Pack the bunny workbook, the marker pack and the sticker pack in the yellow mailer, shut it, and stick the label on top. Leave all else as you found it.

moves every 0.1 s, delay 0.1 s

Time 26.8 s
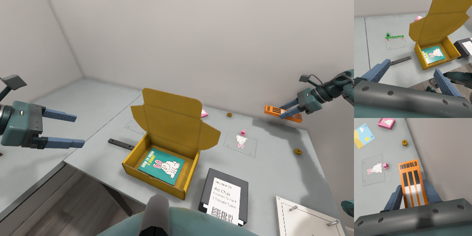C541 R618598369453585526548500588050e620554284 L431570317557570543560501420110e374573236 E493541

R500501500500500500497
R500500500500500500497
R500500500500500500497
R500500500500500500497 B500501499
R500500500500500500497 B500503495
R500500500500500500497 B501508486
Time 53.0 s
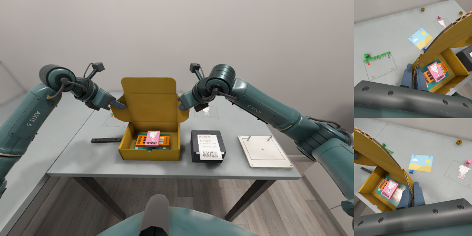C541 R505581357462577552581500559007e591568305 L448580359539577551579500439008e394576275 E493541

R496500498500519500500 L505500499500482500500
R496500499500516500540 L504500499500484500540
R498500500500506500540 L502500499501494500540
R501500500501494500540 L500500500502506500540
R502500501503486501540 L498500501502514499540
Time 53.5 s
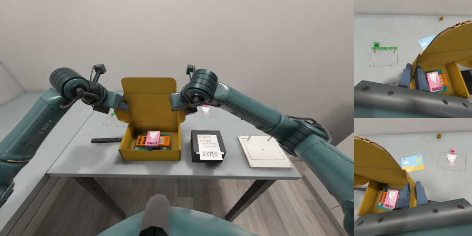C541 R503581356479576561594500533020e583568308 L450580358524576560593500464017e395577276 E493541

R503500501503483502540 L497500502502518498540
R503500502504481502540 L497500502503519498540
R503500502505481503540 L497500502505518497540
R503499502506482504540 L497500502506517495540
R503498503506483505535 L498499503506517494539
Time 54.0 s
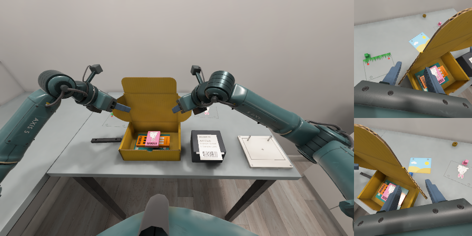C541 R504581357457571555579500561065e594569302 L448579359544571554578500437062e392577272 E493541

R502499504507484507500 L499500503506517493500e503507497
R501499504508485509500 L500499504507516492500
R499498504508485510500 L502499504508515490500
R498496504508486511500 L503497504508514488500
R497496504508488513500 L503497504508512487500
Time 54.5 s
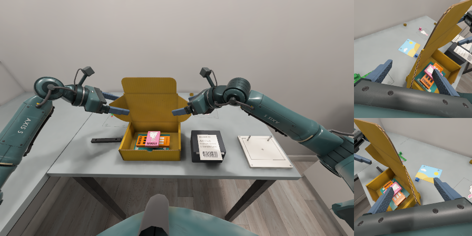C541 R505580359432556547557500582100e603571295 L448579361569556545555500416101e393580270 E493541

R496496505508489514500 L505496504507511487500
R494496506508490514500 L507496505507510485500
R493496506508491515500 L508496505507510484500
R492495505507491516500 L509496505506509484500
R491495505506492515500 L510494504506508485500
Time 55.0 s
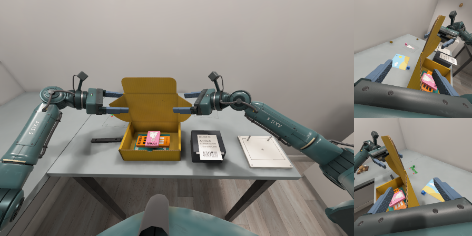C541 R502578361412529537539500592100e604577290 L451577363590529534536500407101e400585273 E493541

R493496503504495511500 L507496503504505490500
L503499501501502496500
R500499499501499500500
hold
hold
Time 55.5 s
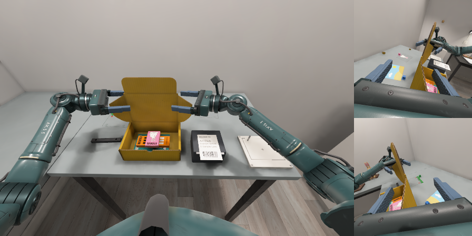C541 R499576363406513531531500595100e598585289 L454575364595512528528500404101e405587276 E493541

hold
hold
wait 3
R494498503502496507500 L506498502502503493500
R488497505504492513500 L512497503504506487500
R484499497502492510500 L515498496502507490500
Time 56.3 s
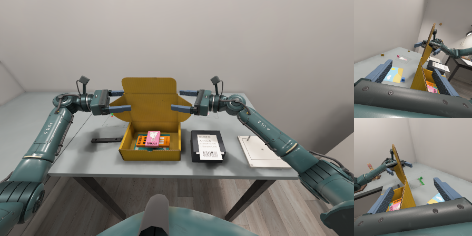C541 R498576364404506527527500596100e595587289 L456575365597505525525500403101e407587277 E493541

R484499487501494503500 L515499487501506497500
R484499483501496500500 L516499483500505500500
R484500486500497500500 L516500487500503500500
R485501491 L515500491
R485500493500500500474 L516501492500501500474
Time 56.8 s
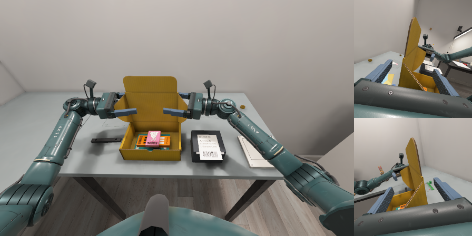C541 R489575357402500518518500598100e588592289 L464574359599500517517500401101e411590277 E493541

R484500495500499500500 L516501495
R483500497500498500500 L516501497500501500500
R484500500 L516500499500501500500
R486500501 L514500501
R491500501 L509500501e508502503
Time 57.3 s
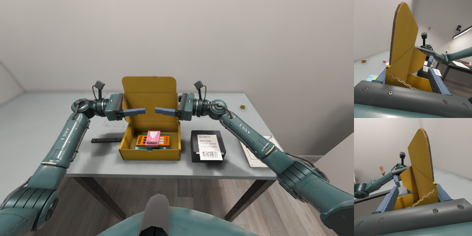C541 R481575356401500516516500599074e584592291 L472574357599500515515500401075e413593275 E493541

hold
L501500500
hold
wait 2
R501500502500499500500 L501500502500501500494
L502500503501503500500
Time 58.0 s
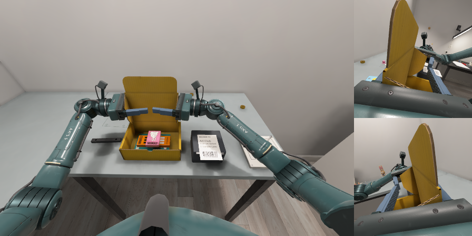C541 R480575356401500516516500599074e583592292 L473574357599500515515500401075e415593276 E493541

R501501497505500500500 L502501498505502500494
R500503491510500500500 L502502491510501500500
R500504486514500500500 L501504486514500500494
R499506484517500499500 L500506484517500500500
R499509484518501497500 L500508483518500500494
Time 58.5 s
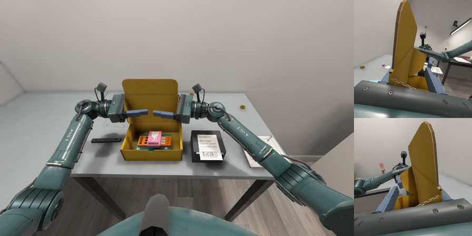C541 R480576353401498515515487598074e583594289 L474575354599498512512513402059e416595275 E493541

R499511486517501496500 L500509483518500500500
R500513487517502495500 L500511484518500499500
R500515488517502494500 L500512484518501499500
R499516489516502492500 L500513486517501500494
R500517491515501490500 L500513487516500500500
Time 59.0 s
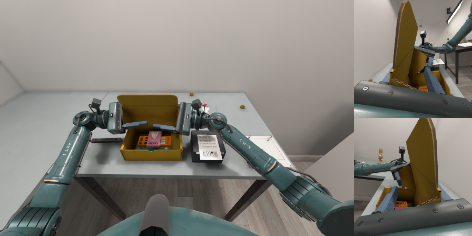C541 R480582345401501517515454588074e585599283 L473579346599494511513546412057e416601267 E493541

R504517492513501489500 L501512489514500499500
R509517494510501488494 L501511491511501499500
R513514496507500489500 L501509494507501500500
R514510498505499491494 L501507496504501500521
R510506499502499494494
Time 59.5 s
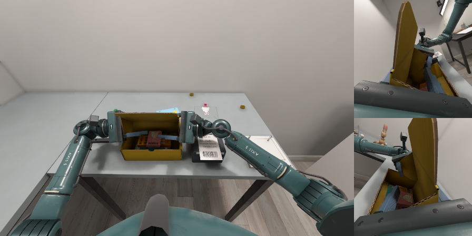C541 R484591341403516521505434575068e593596280 L473584340599491509513566426057e418604262 E493541

R506502499500500498494
R503501499500500500500 L499500500500500499500
R502500499500499500494 L498500500
hold
R500500500500500500500
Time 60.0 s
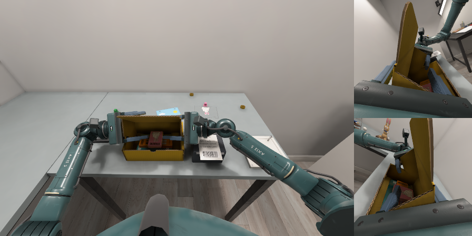C541 R487592340404520520501432573062e596594280 L473585340599490509513568428078e418605261 E493541

hold
hold
L486501499
L469503498
L456504496
L451503496500500501500
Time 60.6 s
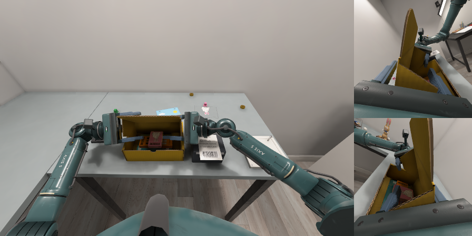C541 R487592340404520520501432573062e596594280 L466586339599490509513568427078e415604260 E493541

L454496498498498503500e480491498
L464487502497496505500
L481475507495494509500
L496465511492492513500
L503462511492490514500
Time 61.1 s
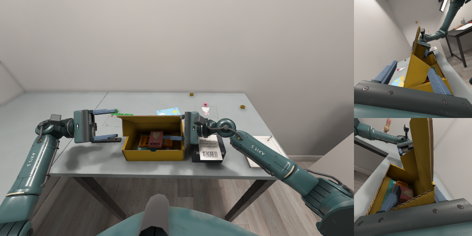C541 R488592340404520520501432573062e596594280 L446581340599499515512565425078e404598259 E493541

L505464510492490513500
L510467508492490513500
L515472504492490513500
L521476501492490513500
L525481499492490513494
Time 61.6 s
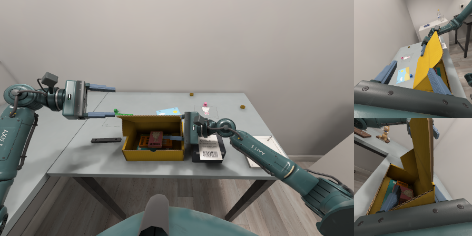C541 R487592340404520520501432573062e596594280 L451562344591528530510555417078e394587264 E493541

L528486498491490514500
L529491497491490514500e504480523
L530495497492490513500
L532500498492490513500
L532504498491490513500
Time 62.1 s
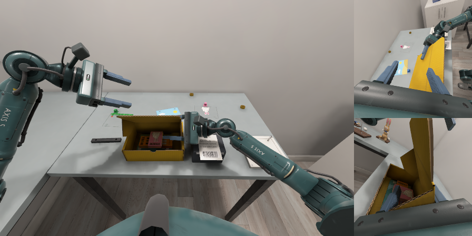C541 R487592340404520520501432573062e595594280 L466555343574555539513545412072e394576275 E493541

L530505497492491512500
L522508493495494509500
L513511489497496505500
L505513487498498502500
L501515488
